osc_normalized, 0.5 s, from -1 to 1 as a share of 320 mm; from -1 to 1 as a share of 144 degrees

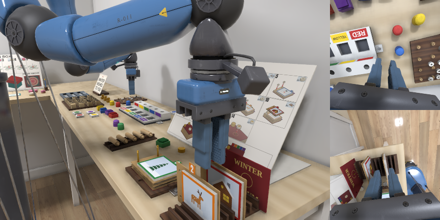R 637 -318 146, 0 0 -100, -75 -66 0, 19. L 235 530 81, 0 -2 -100, -34 94 -2, 19. Base. Camera 633 -674 317, -18 95 -26, 98 18 -2

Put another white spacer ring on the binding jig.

[0.000, 0.000, 0.000, 0.000, 0.000, 0.000, 0.60, -0.146, 0.357, -0.065, 0.004, -0.002, 0.094, 0.59, 0.000, 0.000, 0.000]
